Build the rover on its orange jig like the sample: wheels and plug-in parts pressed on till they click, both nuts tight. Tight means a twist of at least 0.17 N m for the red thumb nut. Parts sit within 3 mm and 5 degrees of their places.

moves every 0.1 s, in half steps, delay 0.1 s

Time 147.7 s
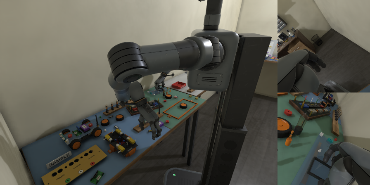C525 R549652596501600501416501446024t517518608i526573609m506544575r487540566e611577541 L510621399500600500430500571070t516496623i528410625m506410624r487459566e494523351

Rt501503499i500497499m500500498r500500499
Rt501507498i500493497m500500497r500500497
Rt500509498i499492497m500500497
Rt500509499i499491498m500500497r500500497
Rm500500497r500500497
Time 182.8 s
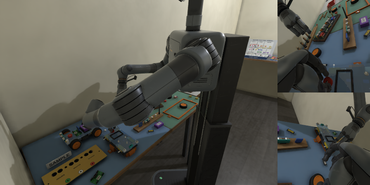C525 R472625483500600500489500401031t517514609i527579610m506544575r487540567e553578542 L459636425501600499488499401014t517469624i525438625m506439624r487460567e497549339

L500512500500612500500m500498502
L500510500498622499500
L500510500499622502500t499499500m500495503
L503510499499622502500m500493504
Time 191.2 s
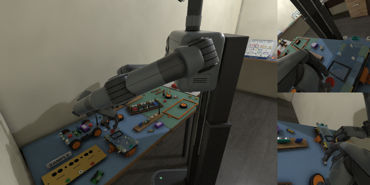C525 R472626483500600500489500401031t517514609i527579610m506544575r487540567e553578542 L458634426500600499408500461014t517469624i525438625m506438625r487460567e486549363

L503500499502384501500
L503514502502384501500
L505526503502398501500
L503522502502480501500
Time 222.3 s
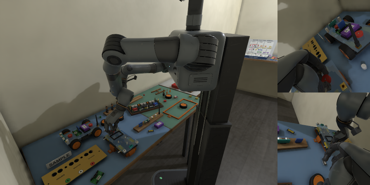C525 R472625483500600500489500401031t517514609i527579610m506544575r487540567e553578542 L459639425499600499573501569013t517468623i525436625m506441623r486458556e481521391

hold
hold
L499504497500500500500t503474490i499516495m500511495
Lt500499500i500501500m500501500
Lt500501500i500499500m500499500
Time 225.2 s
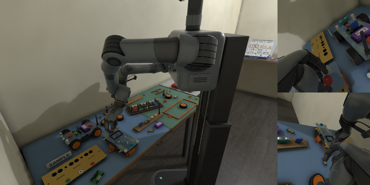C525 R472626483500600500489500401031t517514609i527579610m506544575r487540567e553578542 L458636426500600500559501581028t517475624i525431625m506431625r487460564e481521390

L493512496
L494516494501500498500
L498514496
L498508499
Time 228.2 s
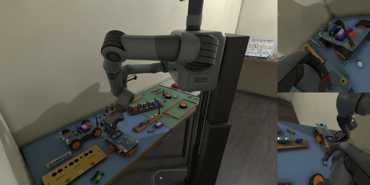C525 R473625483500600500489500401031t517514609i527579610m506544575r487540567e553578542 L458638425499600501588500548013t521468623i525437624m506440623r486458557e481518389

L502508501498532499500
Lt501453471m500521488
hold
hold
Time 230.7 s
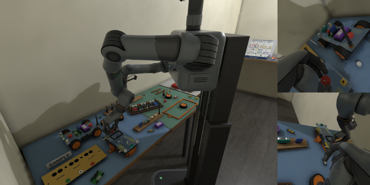C525 R473625483500600500489500401031t517514609i527579610m506544575r487540567e553578542 L457638425499600501586500551022t517471622i525433624m506433623r487459566e481518389

L502508497498502499500t501489497i500504499m500502500r500500497
L503510495498504499500t501494499i500502500m500500501r500500497
L504510493499504497500t501497499i500501500m500499500r500500497
L506512494499504497500t500499500i500500501m500499500r500500497
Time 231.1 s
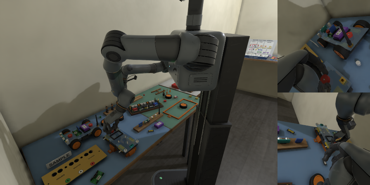C525 R473625483500600500489500401031t517514609i527579610m506544575r487540567e553578542 L458639425499600500587501549017t517469622i525435624m506435623r487459561e481517389

L506512494t500501500m500498500r500499498
L505512496i500499501m500498501
L504512498t499502500m500498501r500499501
L504512498t499502501i500498501r500500502
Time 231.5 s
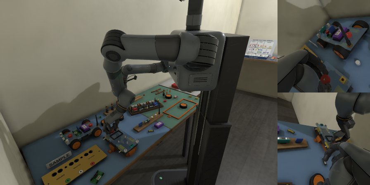C525 R473625483500600500489500401031t517514609i527579610m506544575r487540567e553578542 L458638425499600500588501548020t517470622i525435624m506433624r487459559e481517389

Lr500501503
L504512498t499502501i500497501r500501503
Lm500499500
Lr500500502
L501506498r500500502
L497498501t499503500
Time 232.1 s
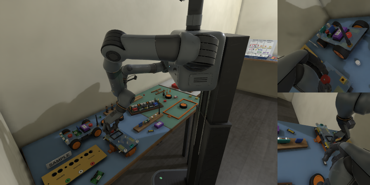C525 R473625483500600500489500401031t517514609i527579610m506544575r487540567e553578542 L458638425499600500588500548021t517470623i525435624m506432624r487459563e481517389

Lt500502500
L497500501500500500500t500503500i500497500r500500503
Li500498500
hold
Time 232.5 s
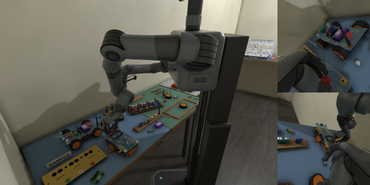C525 R472625483500600500489500401031t517514609i527579610m506544575r487540567e553578542 L457638425500600500588500548025t517473623i525432625m506431624r487460565e481517389

Lt500498500i500502500m500502500
L500500500t500496500i500505500m500504500
Lt500496500
Lt500496500i500505500m500504500
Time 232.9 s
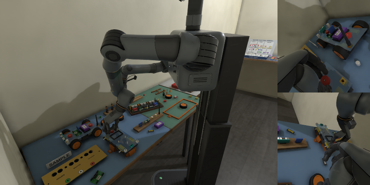C525 R472625483500600500489500401031t517514609i527579610m506544575r487540567e553578542 L458638425500600500588500548023t517473623i525433625m506433624r487459567e481517389

Lt500502500i500504500m500504500
Lt501500500i500501500m500499500
L501500498t502480494i499510497m500508497r500500498
Lt505460482i499519492m500516492r500500497
Lt505459480i498521491m500519491r500500497
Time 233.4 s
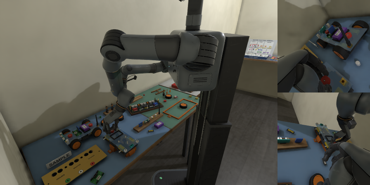C525 R472625483500600500489500401031t517514609i527579610m506544575r487540567e553578542 L458638425500600500588500548017t517471623i525437625m506437624r487459566e481517389

L501500498500502500500t505464483i498520492m500517492r500500497
L504498498500504500500t505465484r500500497
L506500499500504500500t505467485i498519493m500516493r500500497
L506500499500504500500i499518493r500500497
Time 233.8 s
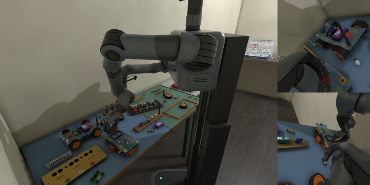C525 R472625483500600500489500401031t517514609i527579610m506544575r487540567e553578542 L458638425500600500589500546015t516469623i525437625m506437624r487459562e481517389

L507504497
L504504498500502500500t504468486m500515493r500499497
L502506497t504470488i499518494m500514494
L501506498t503472489i499517494m500513494r500499498
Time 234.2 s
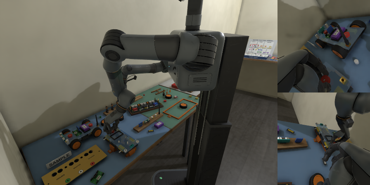C525 R472626483500600500489500401031t517514609i527579610m506544575r487540567e553578542 L458639425500600500589500545015t517468623i525437625m506437624r487459559e481517389

Lt503473489i499516494r500499499
Lt503474490i499515495m500512495r500499499
Lt503475490
Lt503474490
Lt502480493i499512496m500509496
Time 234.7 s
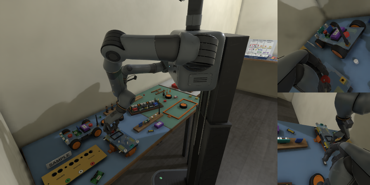C525 R472626483500600500489500401031t517514609i527579610m506544575r487540567e553578542 L458639425500600500590500544016t517469623i525437625m506437624r486457556e481517390

Lt500493498i500504499m500503499
Lt500501500i500499500m500499500
Lt500501500i500499500m500499500
Lt500501500i500498500m500498500
Lt500502500i500498500m500498500
Lt500505500i501495500m500495500r500501502
Lt500505500i501494500r500501505
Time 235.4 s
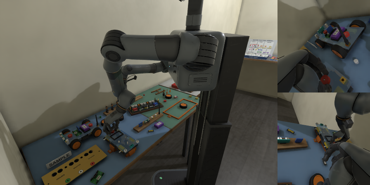C525 R472625483500600500489500401031t517514609i527579610m506544575r487540567e553578542 L458639425500600500590500544021t517472623i525435625m506434624r486457557e481517389

Lt500505500m500498500r500502506
Li500496500r500502506
Lr500501505
Lt500500501i500499500r500500504
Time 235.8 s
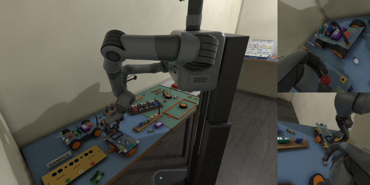C525 R472625483500600500489500401031t517514609i527579610m506544575r487540567e553578542 L458639425500600500590500544030t517477623i526430624m506431624r487460564e481517389

Lt501490498i500504499m500504499r500500501
Lt501481495i499509498m500508497r500500497
Lt502476493i499512498m500510497r500500497
Lt499507502i500497501m500496502r500500502
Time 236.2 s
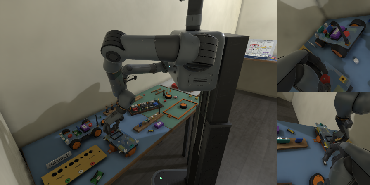C525 R472625483500600500489500401031t517514609i527579610m506544575r487540567e553578542 L458639425500600500590500544017t517468622i525434623m506436623r487460564e481517389

Lt499509502m500494502
R508500510 L500496500t500510502i500496501m500494502
R521500527 L500484500t500508502i500497501
R539500548 L500472500t500503500i500499500m500499500
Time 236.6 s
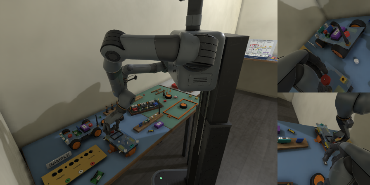C525 R473625485500600500489500401031t517514609i527579610m506544575r487540567e553577543 L458639425500600500590500544030t517477624i526430625m506430625r487460567e481517389

R554500564 L502468501t500498500i500501500m500501500
R563500577 L503470502t500497499m500501499
R567500582 L502466501
R566502583e580466508 L500464500
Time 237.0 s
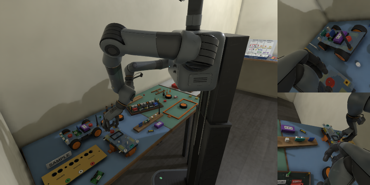C525 R485625499500600500489499401031t517514609i527579610m506544575r487540567e567571547 L458632425500600500590500544029t517476624i526431625m506431625r487460567e481512388

R565500581 L499466497
R564500580 L499476497
R563500577 L500488500
R555502567
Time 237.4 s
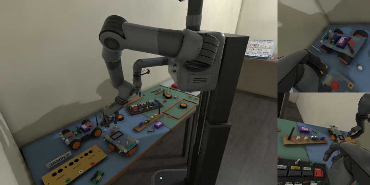C525 R499625516500600499489499401031t517514609i527579610m506544575r487540567e583564548 L458626425500600500590500544029t517476623i526431625m506431624r487460567e482506386

R541502551
R525500532
R510500514
hold
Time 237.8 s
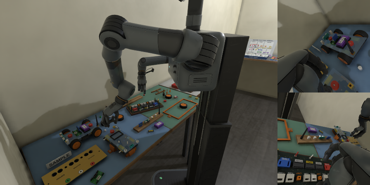C525 R507625526500600500489500401031t517514609i527579610m506544575r487540567e592559546 L458626425500600500590500544029t517476623i526431625m506431624r487460567e482506386

hold
B499500496
B497500486
B493500471
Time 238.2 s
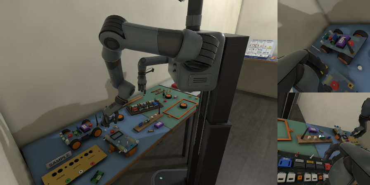C525 R508625526500600500489500401031t517514609i527579610m506544575r487540567e592559546 L458626426500600500590500544029t517476623i526431625m506431624r487460567e482506386

R504500500500502500500 B489500455
L505498503 B486501442
B484501432
R503500502 L502498504 B482501426
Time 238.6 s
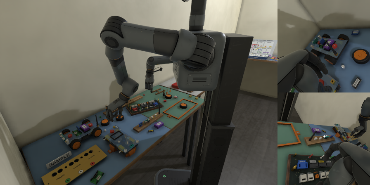C525 R526625534501600500475500403031t517514609i527579610m506544575r487540567e609559543 L463626441500600500595500532029t517476623i526431625m506431624r487460567e481506396

B481501424
R501498498 B481502424
B482501427
B484501434
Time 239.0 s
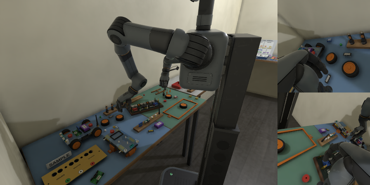C525 R557625542500600500454500411031t517514609i527579610m506544575r487540567e640559532 L476626465500600500599500510029t517476623i526431625m506431624r487460567e484506417

B486501444
L497502498 B489501456
R496500500 B493501472
B496500488
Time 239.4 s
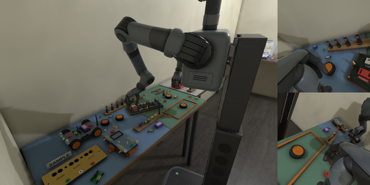C525 R580625543500600500441500419031t517514609i527579610m506544575r487540567e662559519 L488626479500600500600500495029t517476623i526431625m506431624r487460567e488506432

R494500499 L495500497
hold
hold
hold
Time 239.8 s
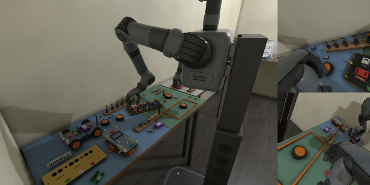C525 R580625543500600500440500420031t517514609i527579610m506544575r487540567e664559517 L488626480500600500600500494029t517476623i526431625m506431624r487460567e489506434

R502500501
hold
hold
hold
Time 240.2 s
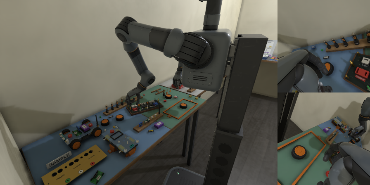C525 R581625543500600500440500420031t517514609i527579610m506544575r487540567e664559518 L488626480500600500600500494029t517476623i526431625m506431624r487460567e489506434

L505500503500492500500t500505500i500495500m500495500
L509498508500482500500
L513496513500472500500
L517498515500466500500
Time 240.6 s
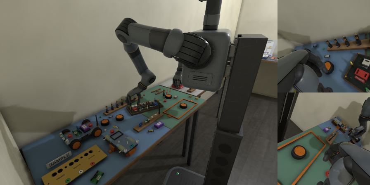C525 R580625543500600500440500420031t517514609i527579610m506544575r487540567e664559518 L489625481500600500600500503037t517480623i526427625m506426624r487460567e489507435

L519498519500464500500
L519498519500464500500
L519496519500462500500
L518496516500462500500
